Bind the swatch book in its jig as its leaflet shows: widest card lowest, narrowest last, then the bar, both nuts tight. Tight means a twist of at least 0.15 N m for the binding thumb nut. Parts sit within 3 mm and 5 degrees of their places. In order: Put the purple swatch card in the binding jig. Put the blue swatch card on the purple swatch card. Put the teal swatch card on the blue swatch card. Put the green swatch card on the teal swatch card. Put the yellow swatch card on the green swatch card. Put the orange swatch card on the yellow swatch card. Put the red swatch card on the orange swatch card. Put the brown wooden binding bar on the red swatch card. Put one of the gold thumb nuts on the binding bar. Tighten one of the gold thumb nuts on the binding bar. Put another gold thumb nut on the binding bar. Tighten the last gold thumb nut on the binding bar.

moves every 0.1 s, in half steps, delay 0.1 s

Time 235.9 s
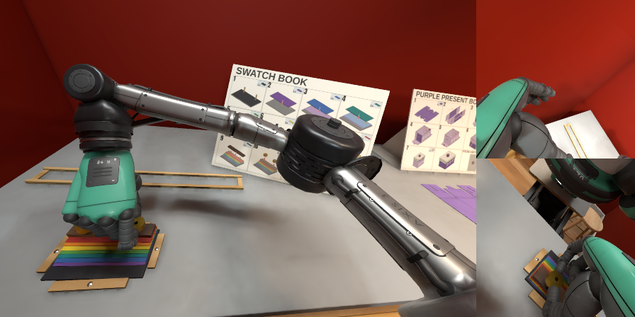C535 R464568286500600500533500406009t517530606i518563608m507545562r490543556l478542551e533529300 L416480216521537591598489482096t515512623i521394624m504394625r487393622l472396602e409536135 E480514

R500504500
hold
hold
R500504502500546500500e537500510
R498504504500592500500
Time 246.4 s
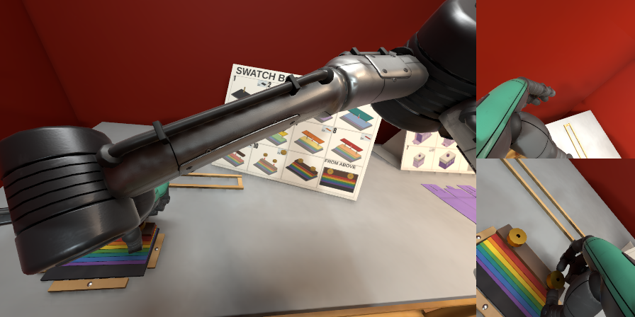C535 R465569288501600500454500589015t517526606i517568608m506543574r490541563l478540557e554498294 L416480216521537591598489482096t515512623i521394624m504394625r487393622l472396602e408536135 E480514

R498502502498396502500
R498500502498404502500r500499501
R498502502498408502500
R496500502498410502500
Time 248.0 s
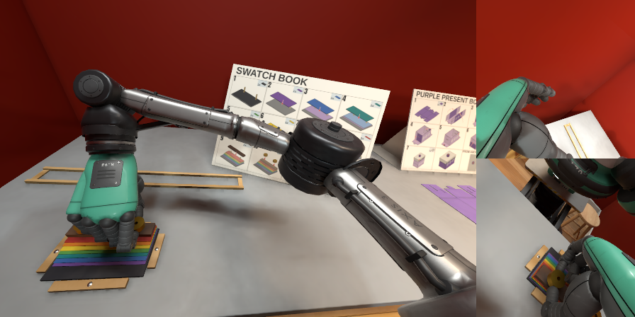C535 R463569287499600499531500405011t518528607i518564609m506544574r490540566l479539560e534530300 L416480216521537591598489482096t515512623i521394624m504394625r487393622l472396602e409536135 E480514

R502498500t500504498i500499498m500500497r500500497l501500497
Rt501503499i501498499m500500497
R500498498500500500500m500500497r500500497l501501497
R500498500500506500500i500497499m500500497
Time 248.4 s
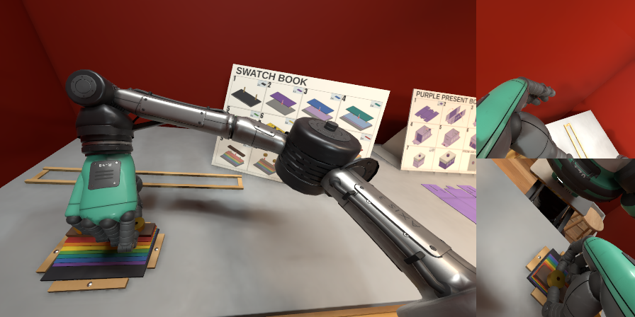C535 R463569287500600500533500406010t517529606i518564607m506544571r490540563l479539557e533530300 L416480216521537591598489482096t515512623i521394624m504394625r487393622l472396602e408536135 E480514

R500500502500546500500m500500497r500501498e538498508
R500502502500588500500r500501498l500501499
R500502504502610500500l500501499e601498515
R502502504500614502500t500502499i501496499m500500498r500501498l500501498
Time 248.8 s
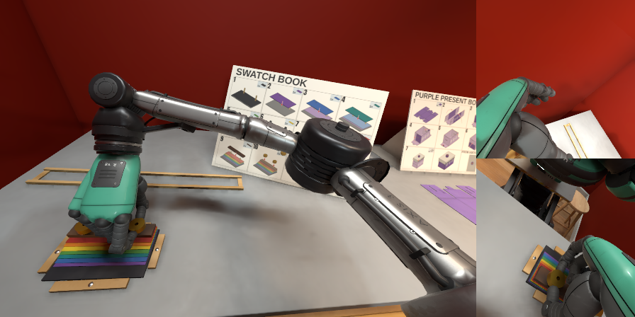C535 R463570287500600500502500400009t518529606i518564607m506544568r490541561l479540555e540530302 L416481216521537591598489482096t515512623i521394624m504394625r487393622l472396602e408536135 E480514

R502500504500616502500t500503499m500501498r500501498e610484498
R502500504500616502500t500504499i501495499m500500497r500501498l500501498
R502500502500614502500m500501498r500501498e587456481
R502500502500610502500t500505498i500494498m500501498r500501498l500501498e569436476
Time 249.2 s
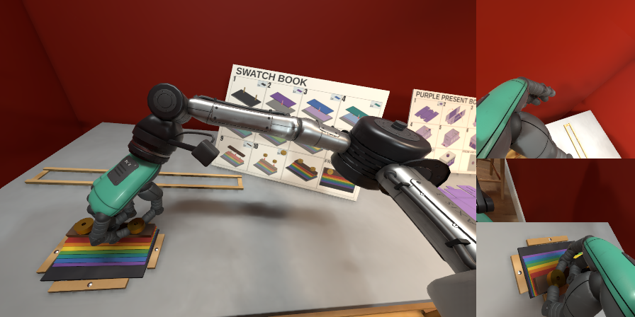C535 R463570288501600501428501431009t518530606i518564607m506544565r490542558l479541553e561527303 L416480216521537591598489482096t515512623i521394624m504394625r487393622l472396602e408536135 E480514

R502500502500602502500e545420472
R502500500500592502500i501494498m500500499
R504498500500588502500r499501499
R504500498500588500500
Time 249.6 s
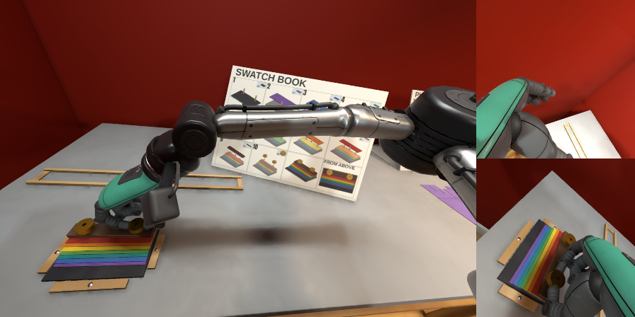C535 R464570289501600500400501498009t517530606i518563608m506545563r490542557l478542551e571513298 L416481216521537591598489482096t515512623i521394624m504394625r487393622l472396602e408537135 E480514

R502500498500588500500e472470495
R502500498502596500500
R502500498502608500500
R502500498502614498500
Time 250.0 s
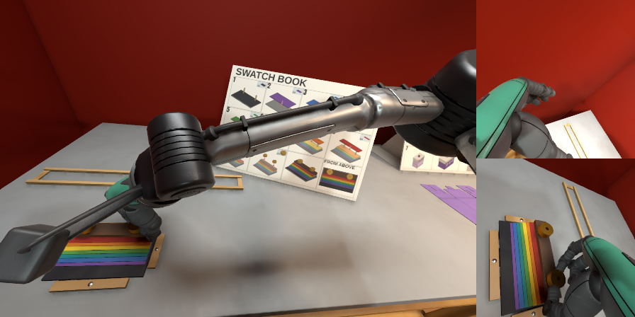C535 R464570288500600499419500559009t517530606i518563608m506545563r489543556l478542551e566504296 L416480216521537591598489482096t515512623i521394624m504394625r487393622l472396602e408536135 E480514

R502500498500616498500e391468488
R502500498500616498500
R500500496502614498500e389484476
R500500496500614496500e394488469
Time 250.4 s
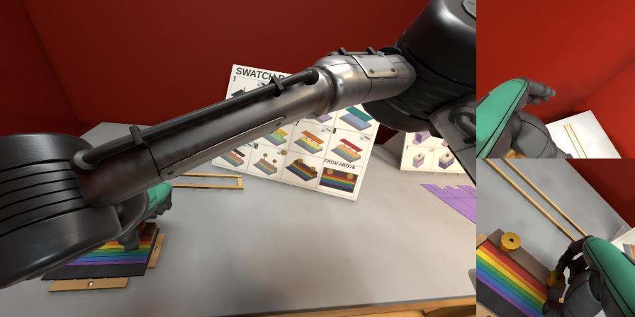C535 R465570288499600499489500599009t517530606i518563608m506545563r489543556l478542551e546498293 L416480216521537591598489482096t515512623i521394624m504394625r487393622l472396602e408536135 E480514

R500498496500616496500
R498500494500616498500e424544498
R498502494500614498500t501504498e441580519
R500502494498596498500t500502499i500497499e458556510
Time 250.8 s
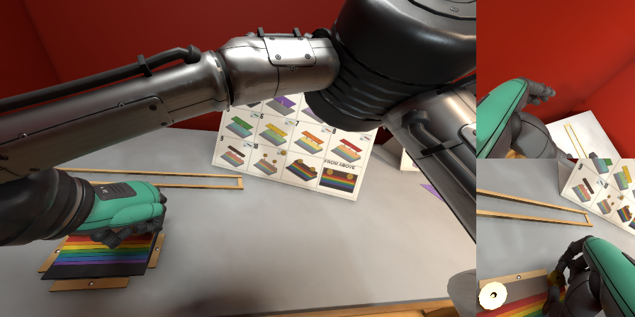C535 R465570287499600501566500575009t517530606i518564608m506545563r489543556l478542551e527500288 L416480216521537591598489482096t515512623i521394624m504394625r487393622l472396602e408536135 E480514

R500500496496570498500t500499500i500501500e462466462
R500498496498554498500e462412424
R500496498498550500500t500498500i500502500e459418414
R500496500498538502500t500497500i500502500e466446430
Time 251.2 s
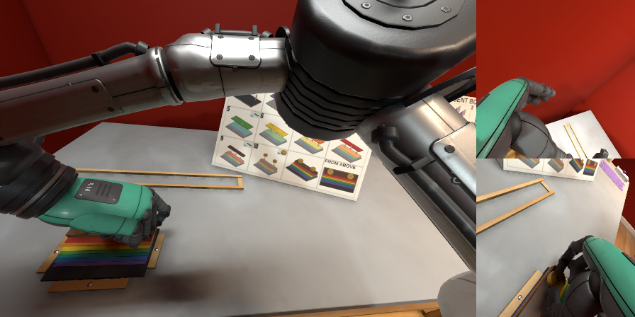C535 R465570286500600501596499529011t517529606i518565608m506545563r489543556l478542551e519497281 L416480216521537591598489482096t515512623i521394624m504394625r487393622l472396602e408536135 E480514

R500496500498484500500t500496500i500503500e499478478
R502498500496424500500e538506534
R504502500496392498500m500500502r500499501l500499501e562530567
R502498502500386500500i499501500m500499505r500500503l500500503e569530564
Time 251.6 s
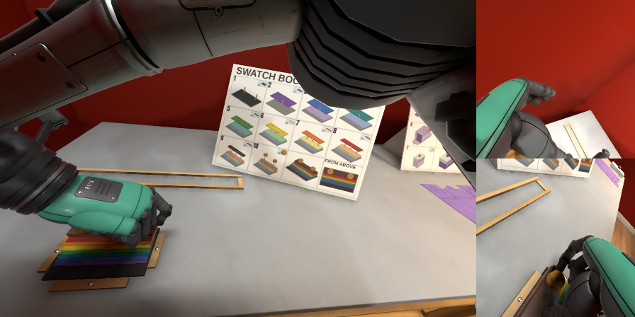C535 R465570286501600500593500538016t516525606i518568608m506545563r489543556l478542551e519491276 L416480216521537591598489482096t515512623i521394624m504394625r487393622l472396602e408536135 E480514

R500500502500386500500t500501500m500500506r500499504l500499504
R500498502500386500500m500500506l501498506e578508536
R500500500500386500500m500500505r501497504
R500500502500386502500m500499505r500498504l500499502e599506525
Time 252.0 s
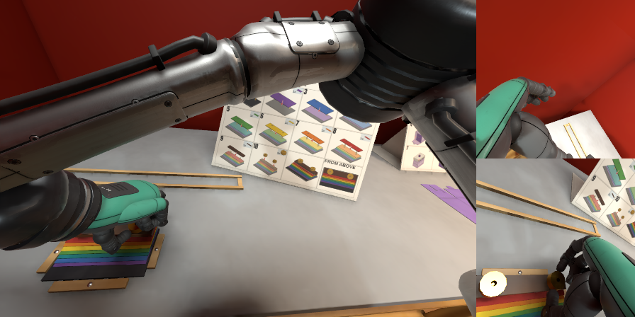C535 R465570287500600500534500594016t517525606i517568608m506545569r490542560l478541555e533495288 L416480216521537591598489482096t515512623i521394624m504394625r487393622l472396602e408536135 E480514

R500500504500386500500r500499505l500500502
R500500502500386500500r500500502e609524518
R498502502498388500500r500500502
R498500502498388502500e597546511
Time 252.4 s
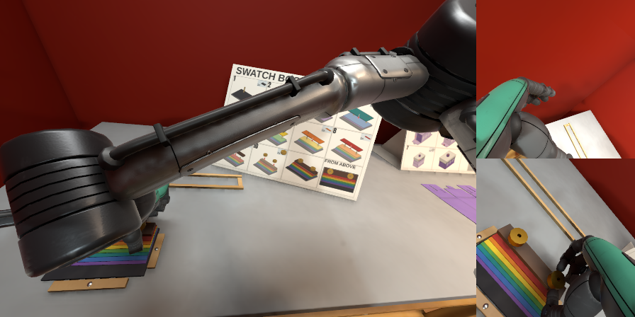C535 R465569288501600500453500589015t517526606i517569608m506543574r490540565l478540559e554498294 L416480216521537591598489482096t515512623i521394624m504394625r487393622l472396602e408536135 E480514

R498500502498396502500l501499501
R498500502498404502500
R498502502498410502500
R496500502498412502500
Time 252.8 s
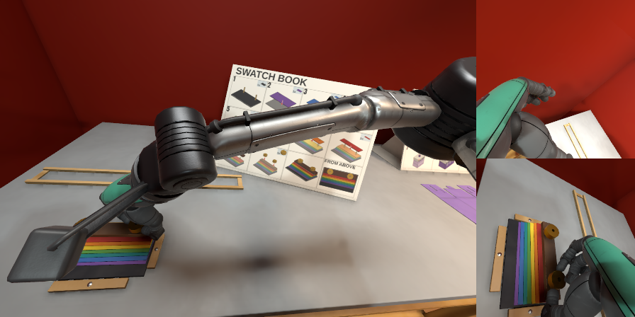C535 R464569288501600501405501532015t517526606i517569608m506543574r490540566l479539560e570508297 L416480216521537591598489482096t515512623i521394624m504394625r487393622l472396602e408536135 E480514

R496500502498412500500e493590526
R496502500498404498500 Le506500496
R496504498496392498500e445582525
R496498496496386500500
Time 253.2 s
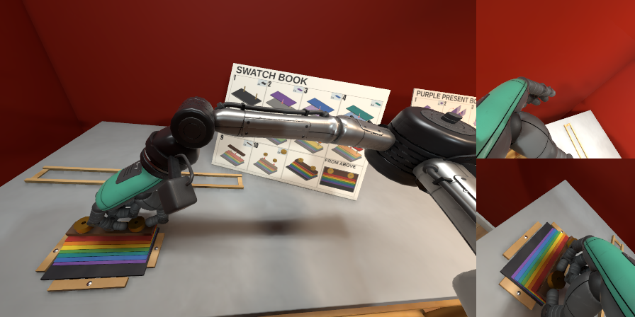C535 R464569288501600501406501467015t517526606i517569608m506543574r490540566l479539560e569523301 L416480215521537591598489482096t515512623i521394624m504394625r487393622l472396602e408535135 E480514

R498502494496386500500e409540513
R498500496498386500500
R498500494500384498500t501502500i501497500e392498498
R500500494500384498500t501505500i501495500e389486490
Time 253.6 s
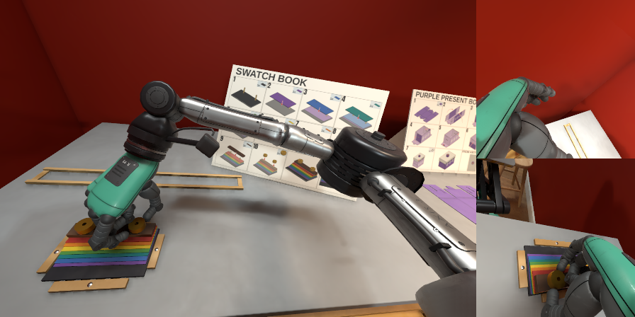C535 R463570288499600501460500408015t517526606i517569608m506543574r490540566l479539560e552533303 L416480216521537591598489482096t515512623i521394624m504394625r487393622l472396602e409536135 E480514

R500498496500390498500i501495500e399478483
R500496496500428496500t500499500i500495500
R500498496500470496500t500499499i500498498
Rt500502498i501497497m500500498r500501498l500501498
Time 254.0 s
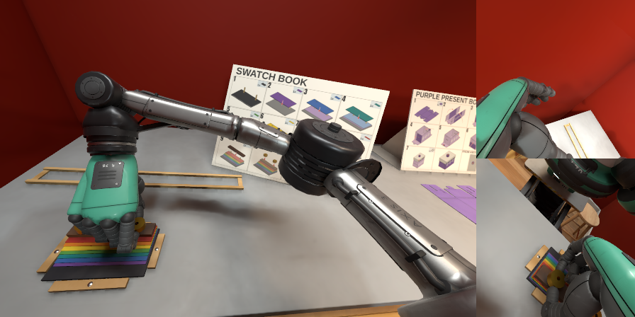C535 R463569287499600500531500405011t518528607i518564609m506543574r490540566l479539560e534530300 L416480216521537591598489482096t515512623i521394624m504394625r487393622l472396602e409536135 E480514

Rt500504498m500500497r500500497l501500497
R500500500500506498500t500502499i500499500m500500497l501500497
R500500502502542500500t500502499i500498500m500500497r500500497l500500497e534496508
R500500502502586500500m500500497r500500497
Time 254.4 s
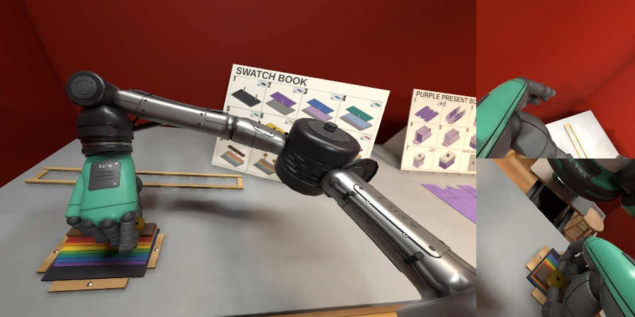C535 R463570287500600500532500405010t518529606i518564607m506544571r490540563l479539557e533530300 L416480216521537591598489482096t515512623i521394624m504394625r487393622l472396602e409536135 E480514

R500502504500610500500t500502500m500500497l500501498e601496515
R500502504500614502500i500496499m500500497r500501498l500501498
R502500504500616502500t500503499m500500497r500501498e610482498
R502500504500616502500i500495499m500500497r500501498l500501498
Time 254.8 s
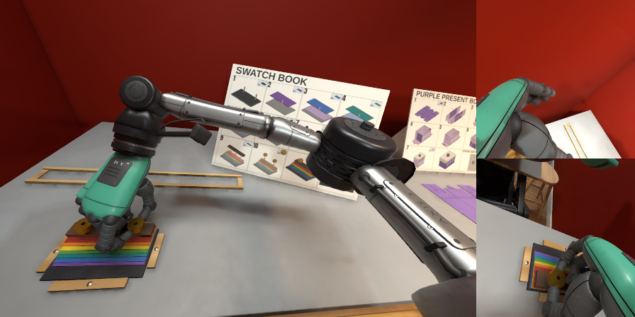C535 R463569287501600501464501407009t517529606i518564607m506544568r490540560l479540555e550529303 L416480216521537591598489482096t515512623i521394624m504394625r487393622l472396602e408536135 E480514

R502502504500614502500t501504498m500500497r500501498l500501498
R502502502500610502500i501494498m500501498r500501498e571438476
R504500502500602502500m500501498r500501498l500501498
R504500500500594502500t500504498e524416469
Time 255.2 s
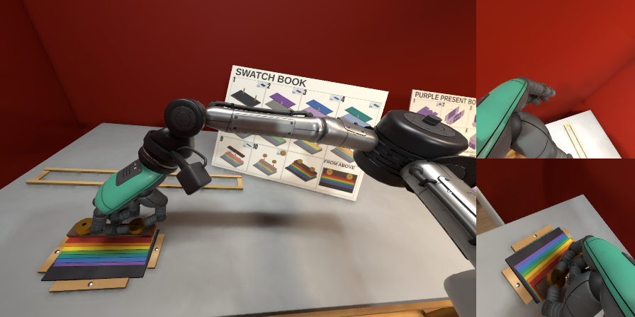C535 R463570288501600500407501463009t518530606i518563607m506544564r490541558l478541552e568521301 L416481216521537591598489482096t515512623i521394624m504394625r487393622l472396602e408536135 E480514

R502500500500588502500r499501499
R502500498500588500500
R502500498500588500500e470472496
R502500498500596500500e452490506
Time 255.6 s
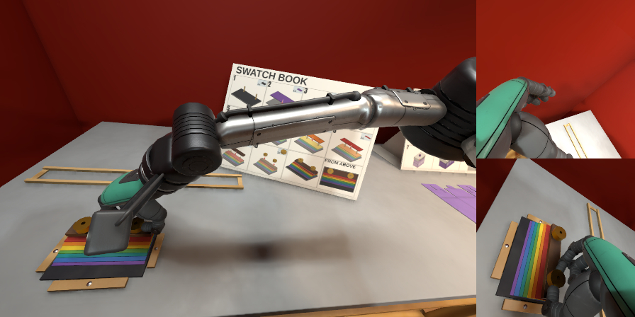C535 R464570288500600500404500528009t518530606i518563607m506545563r490542556l478542551e570505295 L416480215521537591598489482096t515512623i521394624m504394625r487393622l472396602e408536135 E480514

R502500498500606500500
R502500498502612498500e400464493
R500498498502616498500e387460484
R500500498502616498500
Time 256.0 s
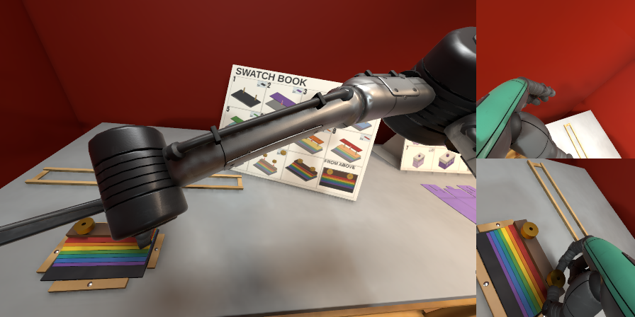C535 R465570288499600499447500585009t518530606i518563607m506545563r489542556l478542551e557501295 L416480216521537591598489482096t515512623i521394624m504394625r487393622l472396602e408536135 E480514

R500500496500616498500e389488480
R500500496500616498500e396488471
R500500494500616496500
R498500494498614498500e422538494
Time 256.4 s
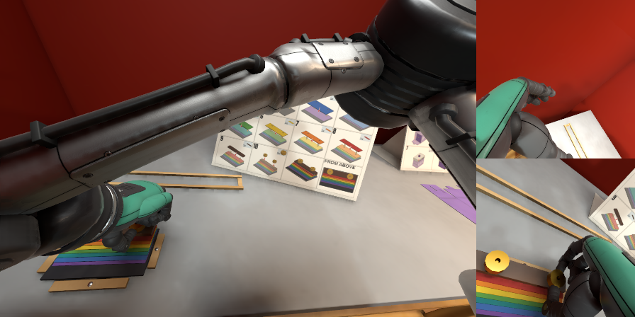C535 R465570287498600500528500596009t518530606i518563608m506545563r489542556l478542551e536496289 L416480216521537591598489482096t515512623i521394624m504394625r487393622l472396602e408536135 E480514

R498500494498614498500t500504499r500501499e439580519
R500500496498598498500t500502499i500497499e455562512
R500502496498572496500t501500500i500499500r500499500e462472464
R500500496498556498500t500499500i500501500r500499500e458414424
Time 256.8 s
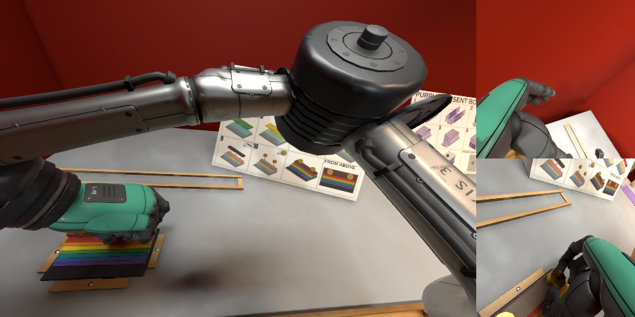C535 R465570286499600501588500548009t517530606i518563608m506545563r490543556l478542551e523506289 L416480216521537591598489482096t515512623i521394624m504394625r487393622l472396602e408536135 E480514

R500496498498552500500t500498500i500502500e459414412
R500496500498540502500t500497500i500503500e464444428
R500498500496484502500t500497500i499503500e499478478
R502498500496424500500t501497500e538508534
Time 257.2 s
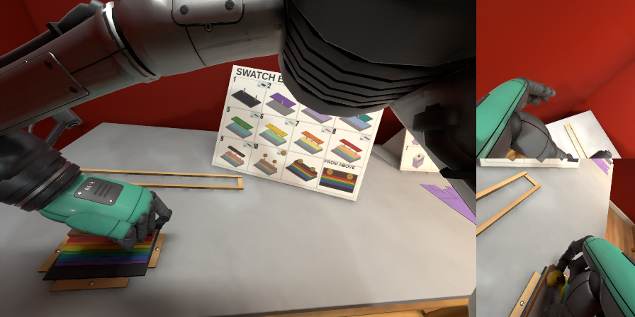C535 R465571287501600502599499514013t517528606i518566608m506545563r490542556l478542551e516491274 L416480216521537591598489482096t515512623i521394624m504394625r487393622l472396602e408536135 E480514

R504500500496392498500m500500501r500500501l500500501e562530567
R502496502498386500500t500499500i500501500m500499505r500498503l501498504e567530565
R500498500500386500500m500498507r500499506l501498505e571518548
R500500500500388500500t500501500m500499507r500499504l500499503
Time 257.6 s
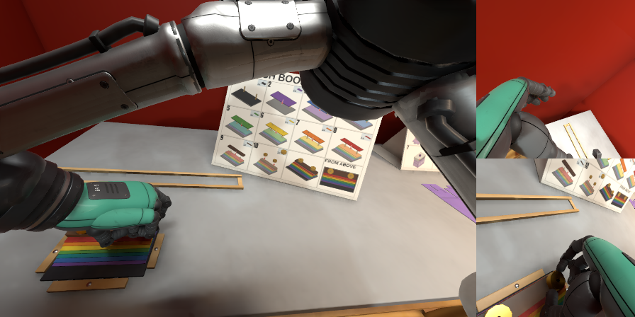C535 R465570287500600499569500572016t518525606i517568608m506544565r490541557l478542552e526494284 L416480216521537591598489482096t515512623i521394624m504394625r487393622l472396602e408536135 E480514

R500502502500388500500m500500505l500500502
R500500504500386502500m500501504r500500502l500500502
R500500504500386502500e607514522
R500500502500386500500m500500502r500500502
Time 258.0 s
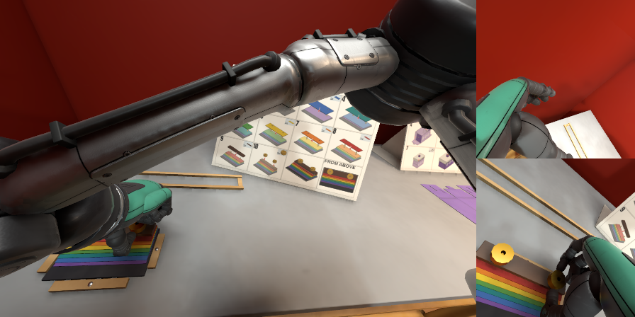C535 R465570287500600500493500600015t517525606i517569608m506543572r490540562l478540556e543496291 L416480216521537591598489482096t515512623i521394624m504394625r487393622l472396602e408536135 E480514

R498500502498386500500r500500502l501500502e607540516
R498500502498388500500r500500502
R498500504498396502500r500500502e577548508
R496500502498404502500r500500502l500499501
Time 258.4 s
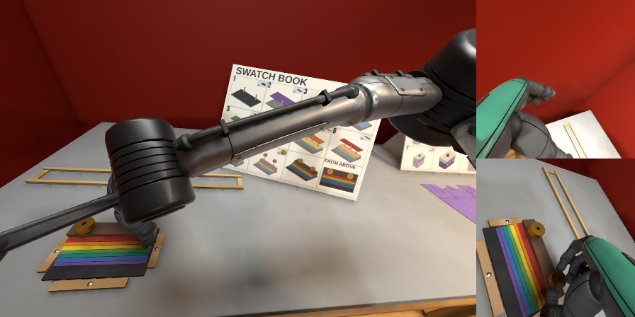C535 R465570288501600500422501563015t517526606i517569608m506543574r490540564l479540558e564503296 L416480216521537591598489482096t515512623i521394624m504394625r487393622l472396602e408536135 E480514

R496500502498410502500
R496500502498412502500
R496502502498412502500e495586524
R496502500496404500500e471602530
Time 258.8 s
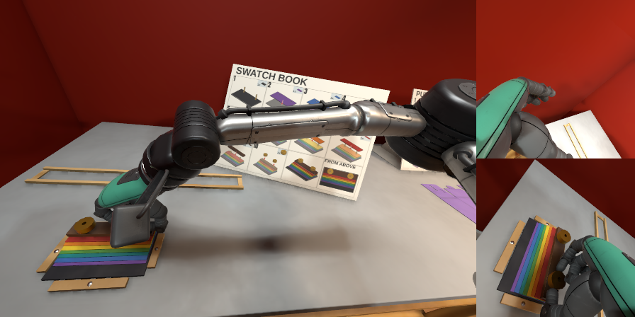C535 R464569288501600501400501500015t517526606i517569608m506543574r490540566l478539559e572514299 L416480215521537591598489482096t515512623i521394624m504394625r487393622l472396602e408536135 E480514

R498502498496392498500
R496502496498386500500
R496500496498386500500e408530511
R498500494498386498500
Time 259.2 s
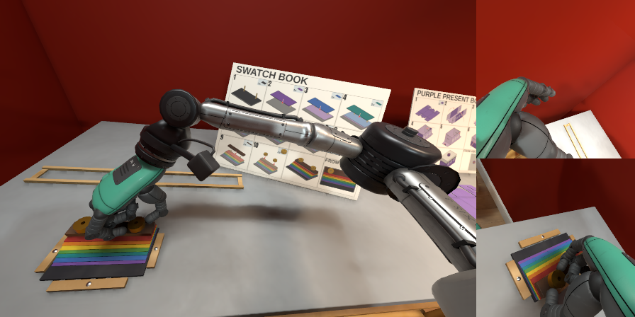C535 R464569288500600501427500432015t517526606i517569608m506543574r490540566l478539559e562530303 L416480215521537591598489482096t515512623i521394624m504394625r487393622l472396602e408535135 E480514

R498498494498384498500t500502500i500498500e392496496
R500500494500384498500t500505500i501495500
R500498496500390498500e401484483
R500498496500428496500t500499500i501495500
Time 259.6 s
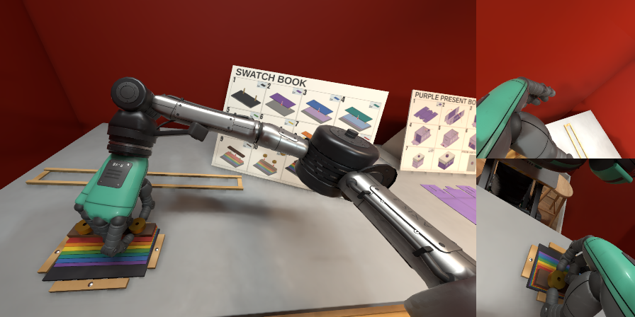C535 R463570287499600500502500400013t518527607i517567608m506543574r490540566l478539559e541533302 L416481216521537591598489482096t515512623i521394624m504394625r487393622l472396602e408536135 E480514

R500498498500472496500t500499499i500499499
R500498498502494498500t500502498i500497498m500500498r500500498l501500499
Rt500505498i500496497m500500497r500500497l501500497
R500498500500506500500t500505498i501495498m500500497
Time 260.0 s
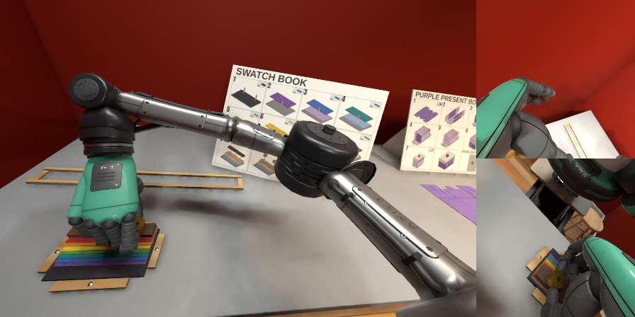C535 R463570287500600500533500406011t518528606i518564607m506543574r490540566l478539559e533531300 L416480216521537591598489482096t515512623i521394624m504394625r487393622l472396602e408536135 E480514

R500500502500542500500t500506498i501494498m500500497r500500497l501500497
R500500502502584500500m500500497r500500497e573504516
R500500504502608500500i501494498m500500497l501501498
R500502504500616500500m500500497r500500497l500500498e609494508
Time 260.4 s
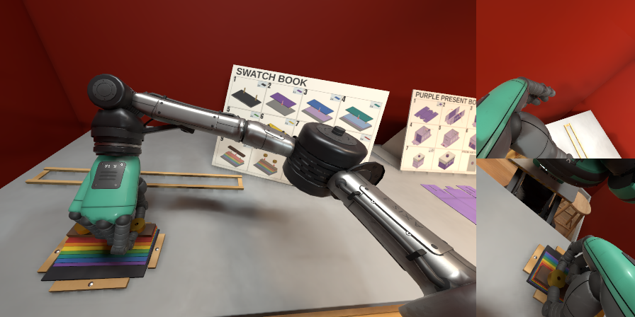C535 R463570287500600501505501400008t517530606i518563607m506543570r490540562l479539556e540531302 L416480216521537591598489482096t515512623i521394624m504394625r487393622l472396602e408536135 E480514

R502502504498616502500m500500497l500500498
R502500504500616502500e604476491
R502502502500614502500m500500497r500501497l500501498
R502500502500610502500e573440478
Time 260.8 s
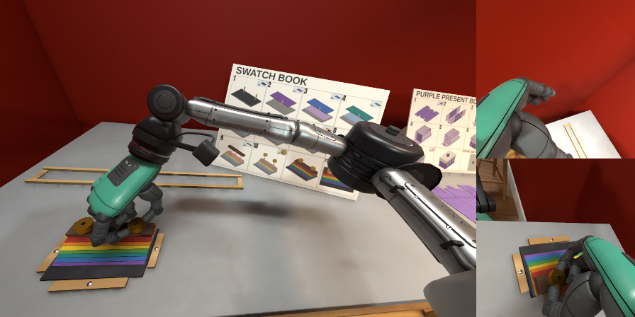C535 R463570288501600501429501429008t517530606i518563607m506543566r490540559l479539553e561529303 L416480216521537591598489482096t515512623i521394624m504394625r487393622l472396602e408536135 E480514

R504500500500602502500e549426475
R504500500500594502500m500501498r500501499l500501499
R504500500500590502500e507432478
R502500500500590500500e485452489
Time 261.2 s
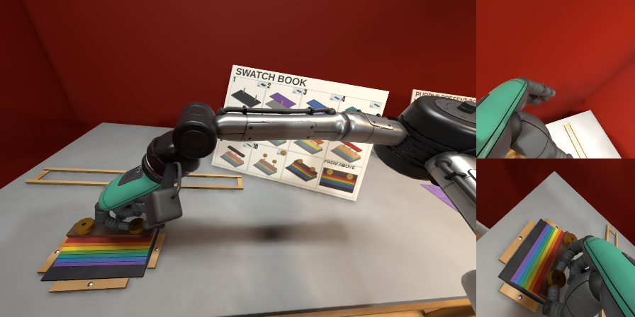C535 R464570288501600500400501496008t517530606i518563607m506544564r490541557l478541552e572516299 L416480216521537591598489482096t515512623i521394624m504394625r487393622l472396602e408536135 E480514

R502500498500590500500t501504498m500501500r499501499e470486504
R502500498500598500500
R502500498502608498500
R502500498502614498500e398460495
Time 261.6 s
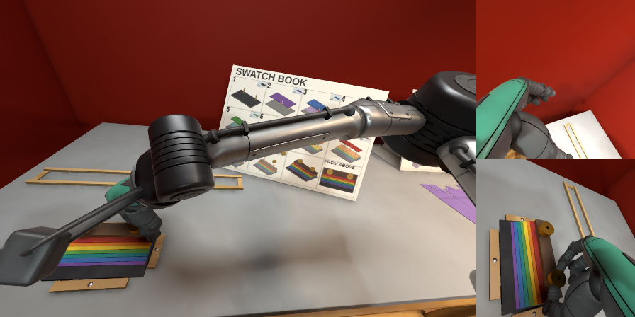C535 R464570288500600499419500559009t518530606i518563607m506545563r490542556l478541551e566510298 L416480216521537591598489482096t515512623i521394624m504394625r487393622l472396602e408536135 E480514

R502500498502616498500
R502500496502616498500e385468480
R500500496500616498500e388472472 Le506500496
R500500496500616498500
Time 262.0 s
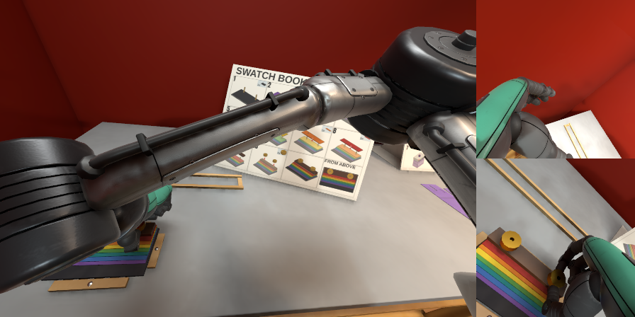C535 R465570287499600500489500599009t518530606i518563607m506545563r489542556l478541551e545502295 L416480215521537591598489482096t515512623i521394624m504394625r487393622l472396602e408536135 E480514

R500500496500614498500e408494471
R500500496500614498500
R498498496498614498500r500501500e438544497
R500502494498596498500t500502499i500497499e456540500
